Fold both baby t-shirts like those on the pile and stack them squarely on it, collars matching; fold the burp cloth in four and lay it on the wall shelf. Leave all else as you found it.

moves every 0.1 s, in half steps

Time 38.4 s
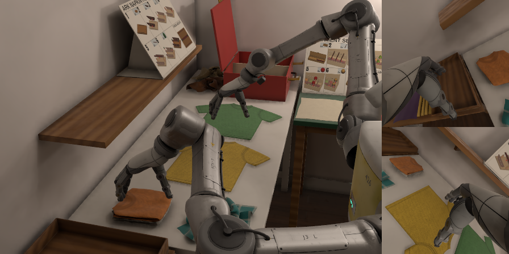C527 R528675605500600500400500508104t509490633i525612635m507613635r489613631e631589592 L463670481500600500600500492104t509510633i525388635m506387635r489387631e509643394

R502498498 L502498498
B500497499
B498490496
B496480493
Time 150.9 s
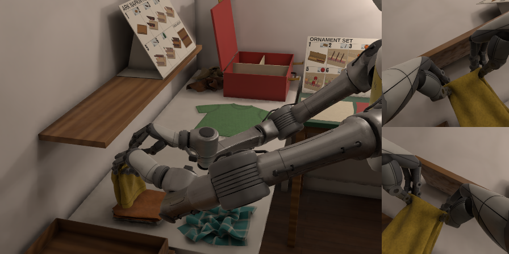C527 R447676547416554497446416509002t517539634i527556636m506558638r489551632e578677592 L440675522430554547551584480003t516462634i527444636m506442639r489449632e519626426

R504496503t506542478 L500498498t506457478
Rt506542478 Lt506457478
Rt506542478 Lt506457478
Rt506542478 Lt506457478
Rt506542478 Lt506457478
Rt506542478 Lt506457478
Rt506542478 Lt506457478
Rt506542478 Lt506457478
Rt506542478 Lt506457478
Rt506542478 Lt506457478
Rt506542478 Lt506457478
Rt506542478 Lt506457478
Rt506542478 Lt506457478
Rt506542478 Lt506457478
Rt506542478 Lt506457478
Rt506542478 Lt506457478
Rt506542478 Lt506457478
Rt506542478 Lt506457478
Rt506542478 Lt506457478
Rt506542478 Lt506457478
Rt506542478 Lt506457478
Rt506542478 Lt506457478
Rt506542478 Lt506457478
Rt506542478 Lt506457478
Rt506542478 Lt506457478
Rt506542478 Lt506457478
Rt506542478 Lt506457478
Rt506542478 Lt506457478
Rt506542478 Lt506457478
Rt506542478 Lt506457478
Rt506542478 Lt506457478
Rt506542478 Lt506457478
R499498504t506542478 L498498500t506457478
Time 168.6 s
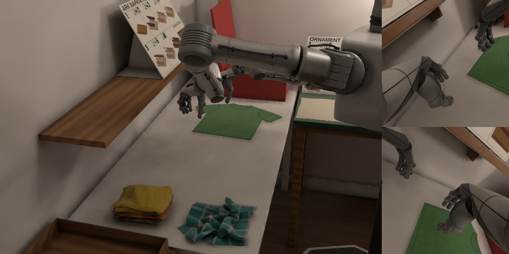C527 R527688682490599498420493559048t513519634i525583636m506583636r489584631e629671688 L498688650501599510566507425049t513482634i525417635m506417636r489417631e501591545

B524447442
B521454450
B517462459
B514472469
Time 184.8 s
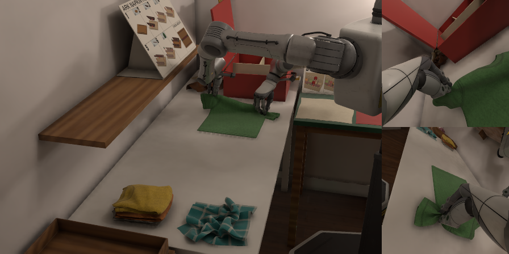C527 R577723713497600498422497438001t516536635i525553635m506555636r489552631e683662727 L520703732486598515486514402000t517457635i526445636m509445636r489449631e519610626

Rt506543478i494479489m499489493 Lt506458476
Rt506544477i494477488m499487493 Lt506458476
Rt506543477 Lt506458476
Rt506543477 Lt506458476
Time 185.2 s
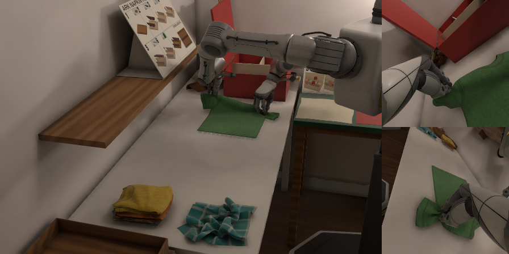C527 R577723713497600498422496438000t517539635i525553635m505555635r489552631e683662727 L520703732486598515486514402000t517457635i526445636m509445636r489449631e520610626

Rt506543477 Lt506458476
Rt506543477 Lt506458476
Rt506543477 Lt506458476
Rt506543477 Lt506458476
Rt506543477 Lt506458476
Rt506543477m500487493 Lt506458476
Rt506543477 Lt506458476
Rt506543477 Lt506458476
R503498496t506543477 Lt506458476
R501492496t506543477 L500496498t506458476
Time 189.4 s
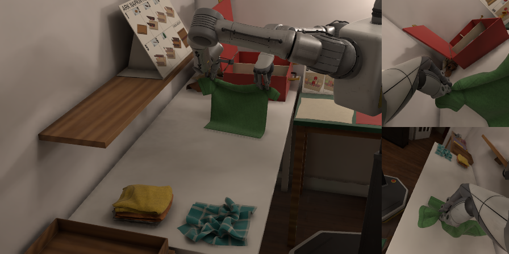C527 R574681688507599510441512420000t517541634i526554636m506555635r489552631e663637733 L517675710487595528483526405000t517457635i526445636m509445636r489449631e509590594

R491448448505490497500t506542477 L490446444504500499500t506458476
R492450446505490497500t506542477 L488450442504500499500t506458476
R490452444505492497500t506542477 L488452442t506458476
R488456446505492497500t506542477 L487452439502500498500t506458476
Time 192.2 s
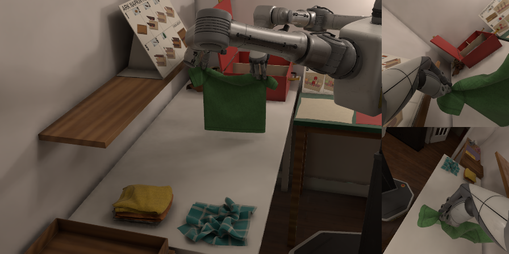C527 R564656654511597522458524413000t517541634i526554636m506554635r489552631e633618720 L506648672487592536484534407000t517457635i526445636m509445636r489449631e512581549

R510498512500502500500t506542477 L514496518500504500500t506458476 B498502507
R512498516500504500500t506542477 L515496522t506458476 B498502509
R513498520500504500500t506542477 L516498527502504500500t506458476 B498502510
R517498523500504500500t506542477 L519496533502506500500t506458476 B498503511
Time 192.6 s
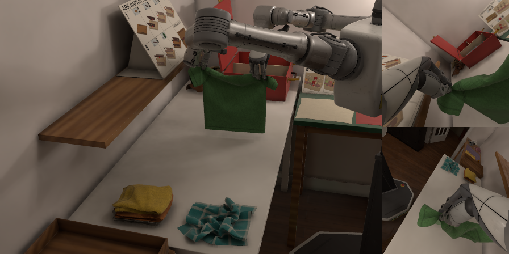C527 R564655653510597522458524413000t517541634i526554636m506554635r489552631e632618720 L506648672487592536484534407000t517457635i526445636m509445636r489449631e512581549

R517498525500506500500t506542477 L519498535500506500500t506458476 B497503513
R518498527500506500500t506542477 L523496538500506500500t506458476 B497504514
R520498529500506500500t506542477 L525496540502506502500t506458476 B497504516
R522498531500506500500t506542477 L526496546502506502500t506458476 B497504517
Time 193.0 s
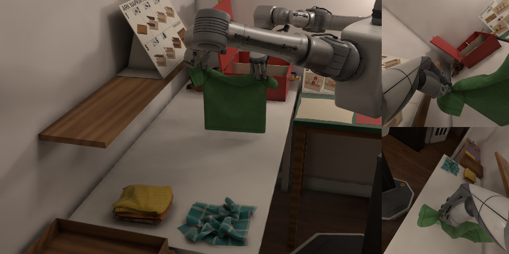C527 R564656653510597522458524413000t517541634i526554636m506554635r489552631e632619721 L506648672487592537484534408000t517457635i526445636m509445636r489449631e511581549

R521498535500508500500t506542477 L527498550500506500500t506458476 B496504518
R523498540500508500500t506542477 L531498553500508500500t506458476 B496505519
R525500540500508500500t506542477 L530498555500508500500t506458476 B496505520
R525498540502508498500t506542477 L530496555500508500500t506458476 B495505521
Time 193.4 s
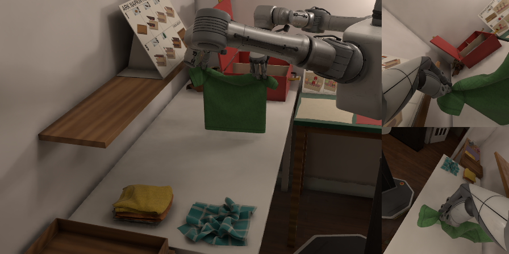C527 R564656654510597521458524413000t517541634i526554636m506554635r489552631e631619722 L506648672487592536484534407000t517457635i526445636m509445636r489449631e511581549

R526498542502508498500t506542477 L532496559502510500500t506458476 B495505522
R528498542500510500500t506542477 L536496562502510502500t506458476 B495506523
R528498544500510500500t506542477 L535498564500508502500t506458476 B495506524
R527498548500510500500t506542477 L537496568500508500500t506458476 B495506525
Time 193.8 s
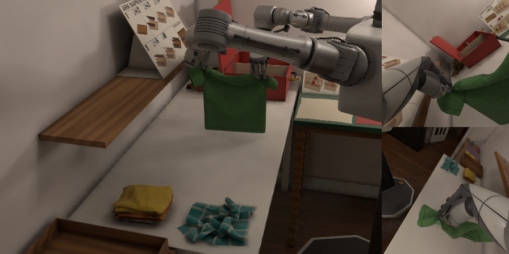C527 R564656653511597522457524413000t517541634i526554636m506554635r489552631e630620723 L507648672487592536484534407000t517457635i526445636m509445636r489449631e512581549

R529498549500510500500t506542477 L537496568502510500500t506458476e494520570 B495506525
R529500549500510500500t506542477 L537498568502510500500t506458476e494524568 B495506525
R529498549500510500500t506542477 L537498568502510500500t506458476e496520568 B494506525
R531498549500510498500t506542477 L539498568500510500500t506458476e498518570 B494506526
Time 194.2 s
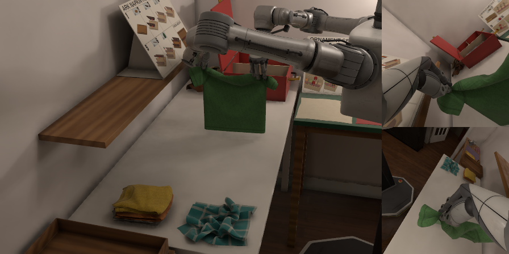C527 R564656654510597522457524413000t517541634i526554636m506554635r489552631e630620723 L507648672487592536484534407000t517457635i526445636m509445636r489449631e513584549

R531498549500510498500t506542477 L538498570500510500500t506458476e500518573 B495507526
R529498549502510500500t506542477 L538496570502510500500t506458476 B495507526
R527500550500510500500t506542477 L536498570502512500500t506458476 B494506526
R529498549500510500500t506542477 L537498568500510502500t506458476 B494506526
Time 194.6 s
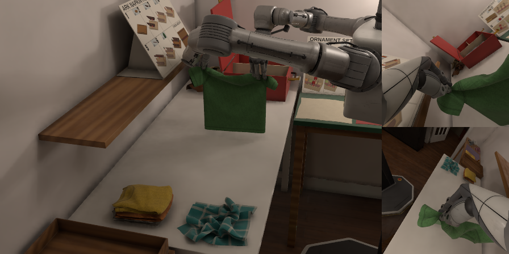C527 R564656654510597522458524413000t517541634i526554636m506554635r489552631e630619723 L507649672488592536484534407000t517457635i526445636m509445636r489449631e516586548

R531498549500510500500t506542477 L539496568500510502500t506458476 B495506526
R530498547502510500500t506542477 L537496568502510500500t506458476 B495506525
R528498546500510498500t506542477 L533498565502510500500t506458476 B495506525
R526498546500510498500t506542477 L533498563502510500500t506458476 B495506524
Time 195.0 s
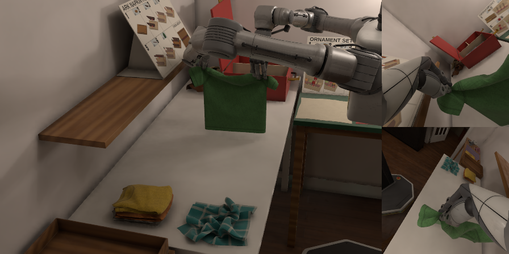C527 R565656654510597522458524413000t517541634i526554636m506554635r489552631e631619723 L507648673487592536484534407000t517457635i526445636m509445636r489449631e520588548

R526498544500510498500t506542477 L534496561502508500500t506458476 B495506523
R526498542502510500500t506542477e546488517 L532498559500508500500t506458476 B495506523
R527498540502508500500t506542477 L532496557502508502500t506458476 B495505522
R523498538500508500500t506542477 L531498553502508502500t506458476 B496505521
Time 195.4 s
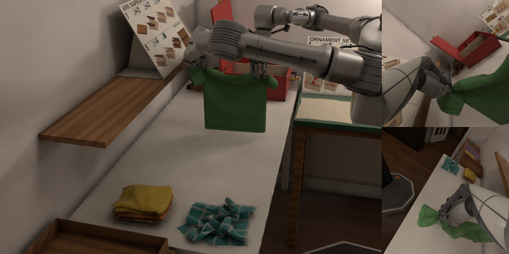C527 R565655654510597522457524413000t517541634i526554636m506554635r489552631e632616722 L507648673487592536484534407000t517457635i526445636m509445636r489449631e524590549

R523500536500508500500t506542477 L529502551500508500500t506458476 B496505520
R519498535500508500500t506542477 L525496550500508500500t506458476 B496505519
R520498531500506498500t506542477 L524496546502508500500t506458476 B496504518
R520498529500506498500t506542477 L524496542502506500500t506458476 B496504517
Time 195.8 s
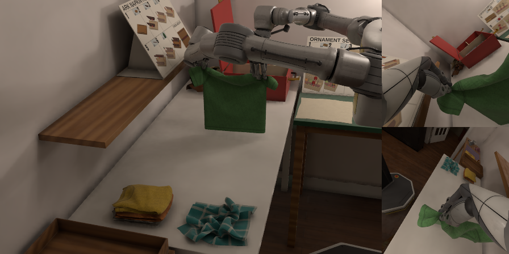C527 R565656654511597522458524413000t517541634i526554636m506554635r489552631e633615721 L507648673487592536483534407000t517457635i526445636m509445636r489449631e528593549

R518498527502506500500t506542477 L523498538502506500500t506458476 B497504516
R517498525502506500500t506542477 L521498535t506458476 B497504514
R513498522500506500500t506542477 L518498531500504500500t506458476 B497503513
R512498518t506542477 L516498527500504500500t506458476 B497503512
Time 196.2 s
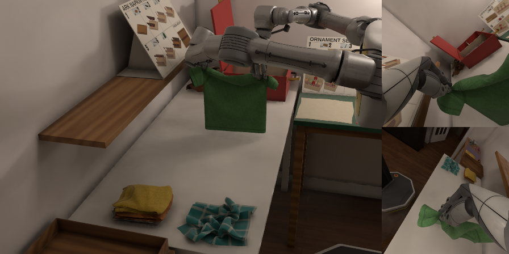C527 R565656654511597522457524413000t517541634i526554636m506554635r489552631e634613720 L507648672487592536484534407000t517457635i526445636m509445636r489449631e531595549

R512498516500504500500t506542477 L515496524502504502500t506458476 B498502510
R510498514t506542477 L511498520502504502500t506458476 B499502508
R508498511500504500500t506542477 L510498516t506458476 B499502507
R507498509t506542477 L508498511500502500500t506458476 B499502506
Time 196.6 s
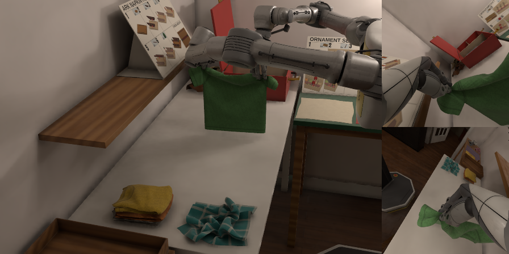C527 R565656654510597522458524413000t517541634i526554636m506554635r489552631e635612720 L506648672487592536484534407000t517457635i526445636m509445636r489449631e533596550

Rt506542477 L507498505t506458476
R504496501t506542477 L506496501t506458476 B499500502
Rt506542477 Lt506458476
Rt506542477 Lt506458476
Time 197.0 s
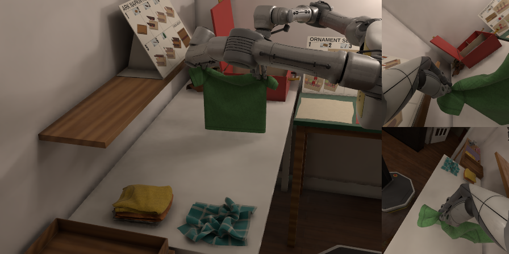C527 R565655654510597522458524413000t517541634i526554636m506554635r489552631e635612720 L507648672487592536484534407000t517457635i526445636m509445636r489449631e534596550

Rt506542477 Lt506458476
Rt506542477 Lt506458476
Rt506542477 L501498496t506458476
Rt506542477 Lt506458476
Rt506542477 Lt506458476
Rt506542477 Lt506458476
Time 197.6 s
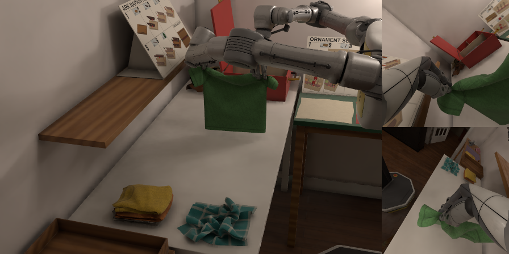C527 R565655654510597522458524413000t517541634i526554636m506554635r489552631e635612720 L507648672487592536484534407000t517457635i526445636m509445636r489449631e534596550

Rt506542477 Lt506458476
Rt506542477 Lt506458476
Rt506542477 Lt506458476
Rt506542477 Lt506458476
R501498504t506542477 L502498502t506458476
R499498518t506542477 L499498518500498500500t506458476
R493500535t506542477 L495500536500496500500t506458476
R486502553500498500500t506542477 L488504553500494500500t506458476
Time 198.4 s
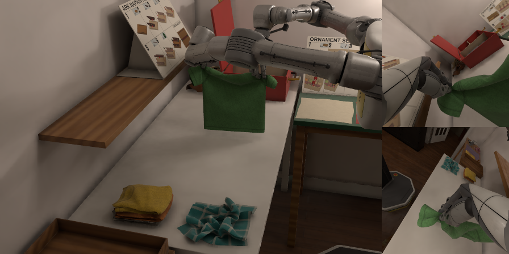C527 R564656658510597522458524413000t517541634i526554636m506554635r489552631e637612720 L506648676486592536485534407000t517457635i526445636m509445636r489449631e536598555

R480512544t506542477 L480514542500494500500t506458476
R475526504t506542477 L476528501t506458476
R473536464t506542477 L473538460t506458476
R474536442504498499500t506542477 L473538437504498503500t506458476
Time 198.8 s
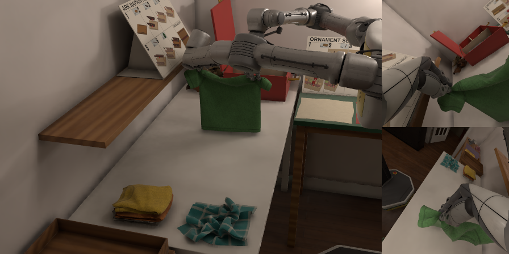C527 R559661661511597521459524412000t517541634i526554636m506554635r489551631e634615719 L501654679486593535488534407000t517457635i526445636m509445636r489449631e538604559

R479534438506498499500t506542477 L477536434504496503500t506458476
R481534439506496499500t506542477 L479534434502494502500t506458476
R482534441506496499500t506542477 L481534439502494502500t506458477
R480534443506496499500t506542477 L478536440502496500500t506458477
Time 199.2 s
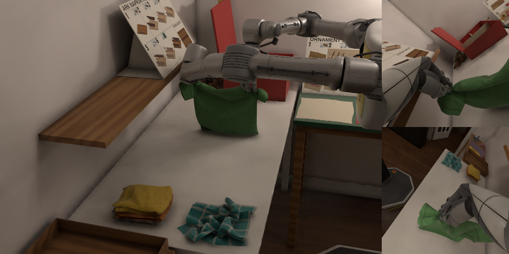C527 R554668649512596526461528412000t517541634i526554636m506554635r489551631e622622715 L496662666483592536491535407000t517457635i526445636m509444636r489449631e532607546

R480538445506494499500t506542477 L478540440502496500500t506458476
R478540444506494499500t506542477 L478542440502498500500t506458476
R479542447506496499500t506542477 L478544442502498498500t506458477m496514493
R481544449506496499500t506542477 L480548445502498498500t506458477
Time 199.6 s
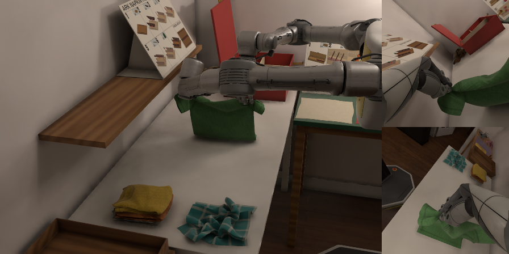C527 R549677638513594530465533412000t517541634i526554636m506554635r489551631e610629708 L491671654482591537492537407000t517457635i526445636m509444636r489449631e529614535

R483546451506496499500t506542477 L479548447504498501500t506458477
R483546453506496499500t506542477 L481550449504498501500t506458477
R483546451506496499500t506542477 L479550448t506458477
R483546451506496499500t506542477 L481550449502498498500t506458476
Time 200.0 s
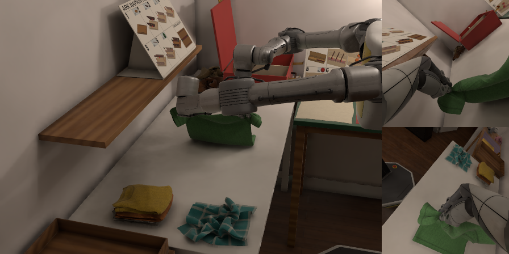C527 R545687629514593535468537413000t517541634i526554636m506554635r489551631e601636700 L486682644482590539494539408000t517457635i526445636m509444636r489449631e529625526

R483546451504496499500t506542477 L481550449502496500500t506458476
R483544453504496499500t506542477 L481550449504496501500t506458477
R482546455506496499500t506542477 L481552449t506458477
R482546455508496501500t506541477 L481552449504498499500t506458477
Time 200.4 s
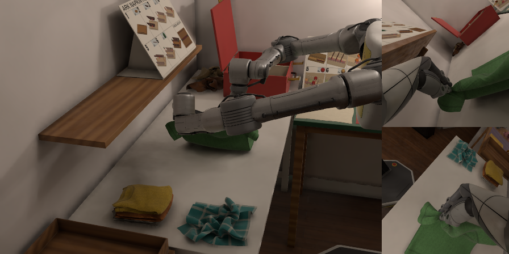C527 R541697619514591539471541414000t517541634i526554636m506554635r489551631e593642690 L482692633481589541496541409000t517457635i526445636m509444636r489449631e530635518

R483544453508496501500t506541477 L483552451504498499500t506458476
R485544453506496499500t506541477 L483552451504496501500t506458476
R485542453506496499500t506541477 L483550449504496501500t506458476
R483542453508496499500t506541477 L481550449504498501500t506458477
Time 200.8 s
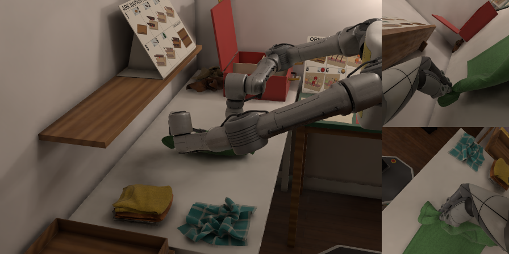C527 R537706610515589544474546415000t517541634i526554636m506554635r489551631e587647680 L478703623480588543498543410000t517457635i526445636m509444636r489449631e533646512

R483540453510496499500t506541477 L481548449506498501500t506458477
R483540453510496497500t506541477 L481548449506498499500t506458476
R483538451510496497500t506541477 L481546447t506458476
R483536447510494499500t506541477 L482540445502498498500t506458476
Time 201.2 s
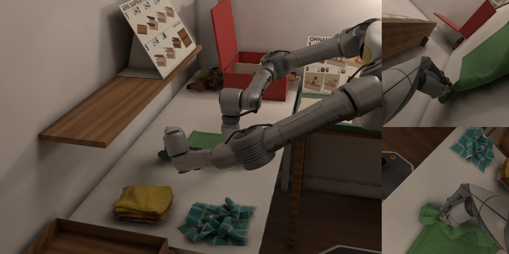C527 R534714602515585550477552418000t517541634i526554636m506554635r489551631e580650666 L474712614481587546499546411000t517457635i526445636m509444636r489449631e537655509

R485528449508494499500t506541477 L483534447501498496500t506458476
R488520458506496499500t506541477 L486522456t506458476
R492510471504498501500t506541477 L492510471t506458476
Rt506541477 L498502488t506458476
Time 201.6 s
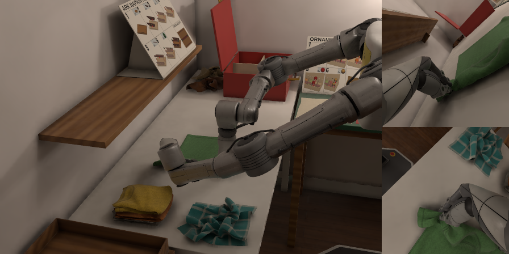C527 R530720591515581556480558421000t517541634i526554636m506554635r489551631e576651654 L470719603482587546501547412000t517457635i526445636m509444636r489449631e539658507

Rt506541477 Lt506458476
Rt506541477 Lt506458476
Rt506541477 L504498501t506458476
Rt506541477 Lt506458476
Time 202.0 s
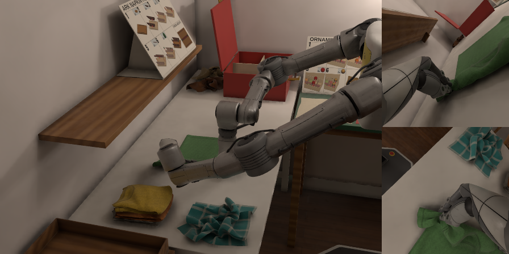C527 R530720591514582556480558421000t517541634i526554636m506554635r489551631e576651654 L470719603482587546501547412000t517457635i526445636m509444636r489449631e539658507

Rt506541477 Lt506458476
Rt506541477 L502498498t506458476
Rt506541477 Lt506458476
Rt506541477 Lt506458476
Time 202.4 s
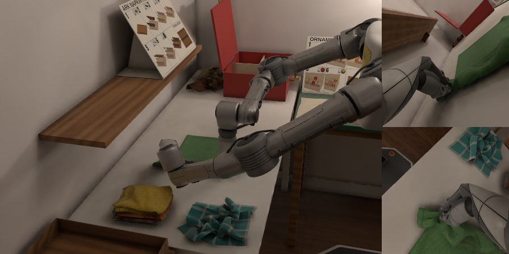C527 R530720591514582556480558421000t517541634i526554636m506554635r489551631e576651654 L470720602482587546501547412000t517457635i526445636m509444636r489449631e539658506

Rt506541477 Lt506458476
Rt506541477 Lt506458476
R502498500498500500500t506541478i492476488 Lt506458477
R500498498490500503500t503531486i495485493m500494496r500505501 L503498496492502499500t504469484i495516492m497507495r500495501
R499498496481500505500t500507496i499506500m501509499r500516501 L501498492484506496500t500494495i499497498m498494498r500488500
R497496493475502508500t498487500i500518501m501521501r500519500 L500494488479508495500t497515500i499481500m499486499r500478500
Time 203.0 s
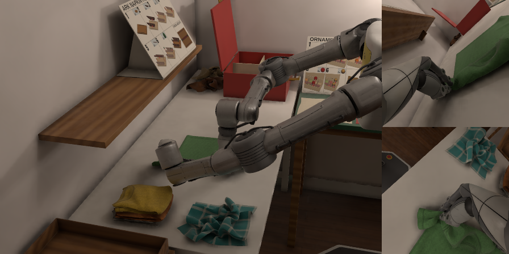C527 R530720590513587548478550416000t517543633i526559636m506560635r489562632e577653656 L469720601485590540499541409000t518455633i528443635m508440635r489441632e538656507

R495496491473502508500t497482500i500520499m500518500 L502496486477510495500t497520500i497479500m499482500r500483500
R493498491473502508500t497480501i499517498m500514500r500510499 L500496484476510497500t496521502i499481500m499485501r500490499
R493500491473502506500t499492500i499507499m500505500r500507500 L500498484477510495500t499508500i499493500m499492500r500494500
R493500491473504506500m500501500 L500498484477512495500m500498500
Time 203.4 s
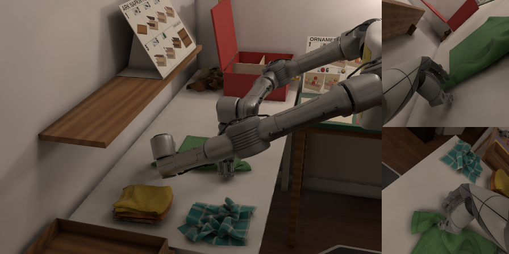C527 R527720587509595530475532409036t514524634i525577635m506577635r489576631e582657662 L469721597490596526493525403037t514476634i525423635m507423635r489425631e534648512

R491500491473504508500t500501500e521518521 L502498484477512495500
R488502488475504508500 L502498484477512495500i500501500
R486502488475504508500 L505498480479514495500
R486502486479504507500 L507498481482512495500
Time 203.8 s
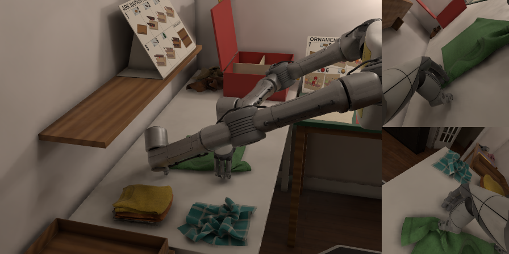C527 R524721584504599512471513405035t514525634i525576635m506576635r489577632e586661666 L469721593496599512485511402035t514475634i525424635m507424635r489423632e533644520

R484500486483504508500 L507498479486510496500
R484502484485502506500 L507498477488508496500
R482502483487502504500 L507498477490506497500
R482500483490504503500 L509498479492506497500
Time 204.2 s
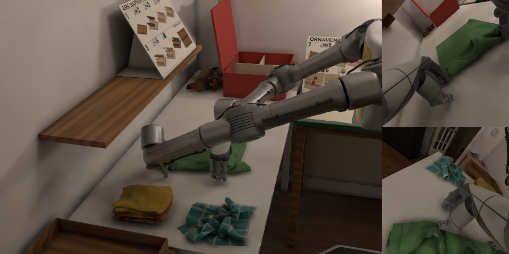C527 R520721580501600502469503405035t514525634i525576635m506576635r489577632e588664665 L469721588499600505480504402035t514475634i525424635m507424635r489423632e533644524

R482498483492504503500 L509498479494506497500
R484498484493502503500 L511496477494504497500
R482498483495502503500 L513496478
R482498481 L511496477498502500500
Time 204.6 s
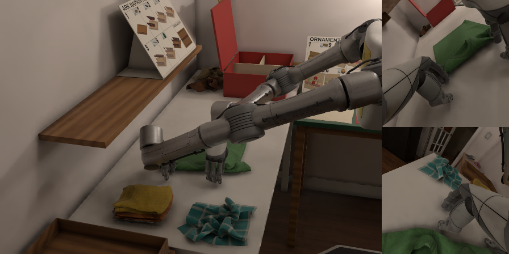C527 R516722576500600498467498406035t514525634i525576635m506576635r489577632e587665661 L470722584500600502477502403035t514475634i525424635m507424635r489423632e533643523

R482498481498502502500 L511496479498504500500
R482498481498502502500 L509496479498504500500
R482498483500504502500 L511496481
R482496481 L511496481498502502500
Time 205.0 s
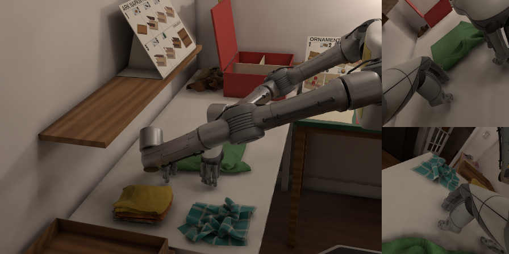C527 R512722573499600498465498406035t514525634i525576635m506576635r489577632e584665656 L471722580500600501475501403035t514475634i525424635m507424635r489423632e532641518

R482498481500502502500 L511496479
R482498481498502502500 L509496481500502500500
R484498484 L509496483
R491496491500502500500 L508496489
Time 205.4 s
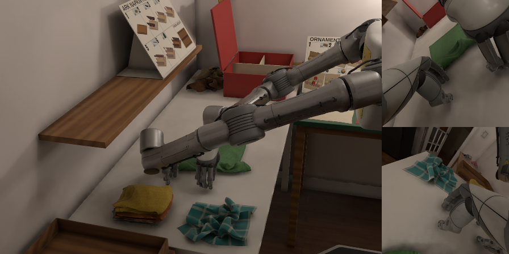C527 R508722568499600497464497407035t514525634i525576635m506576635r489577632e582664651 L472721576500600500474500403035t514475634i525424635m507424635r489423632e531639513

hold
hold
hold
hold
